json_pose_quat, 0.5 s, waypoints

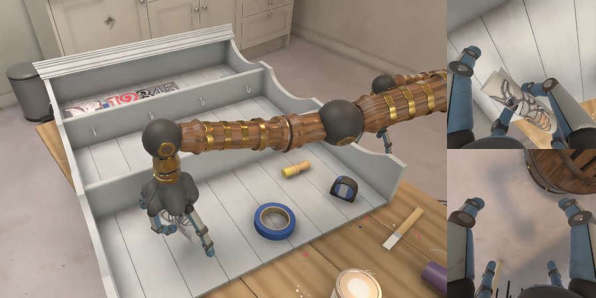R 494 51 546, 0 0 -100, 0 100 0, 195, tips 0 -110 179, 109 0 179, 0 109 179, -109 0 179. L 469 983 766, 0 0 -100, 22 -97 0, 0, tips 0 13 175, 116 0 177, 0 -6 172, -116 0 177. Camera -46 1234 1489, 60 -48 -64, -62 -78 0
{"right": {"position": [0.494, 0.051, 0.546], "rotation": [0.001, 0.000, -1.000, 0.001], "gripper": 0.195, "thumb": [0.000, -0.110, 0.179], "index": [0.109, 0.000, 0.179], "middle": [0.000, 0.109, 0.179], "ring": [-0.109, 0.000, 0.179]}, "left": {"position": [0.469, 0.983, 0.766], "rotation": [0.001, -0.994, -0.113, 0.001], "gripper": 0.000, "thumb": [0.000, 0.013, 0.175], "index": [0.116, 0.000, 0.177], "middle": [0.000, -0.006, 0.172], "ring": [-0.116, 0.000, 0.177]}}

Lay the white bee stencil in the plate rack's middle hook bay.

{"right": {"rotation": [0.001, 0.000, -1.000, 0.000]}, "left": {"position": [0.479, 0.933, 0.865], "rotation": [-0.004, -0.973, -0.232, -0.005], "thumb": [0.000, 0.008, 0.172], "index": [0.115, 0.000, 0.177], "middle": [0.000, 0.000, 0.169], "ring": [-0.115, 0.000, 0.177]}}
